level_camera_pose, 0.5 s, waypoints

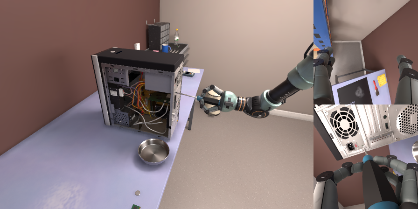R 191 348 630, -95 -2 31, -10 96 -26, 10, tips 0 -11 128, 12 22 130, -12 11 127. L -421 -47 -550, -61 73 -30, -76 -43 49, 126, tips 0 75 145, 12 -74 147, -12 -74 147. Camera 631, 0 52 85, 100 -1 0
R548587407405498531490596474010t500500500i500500500m500500500 L395488112439573470424457549126t500500500i500500500m500500500

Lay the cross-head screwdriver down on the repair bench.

R547587408406498533523565572000t500509494i500490496m500497498 L394488113439573470424457549126
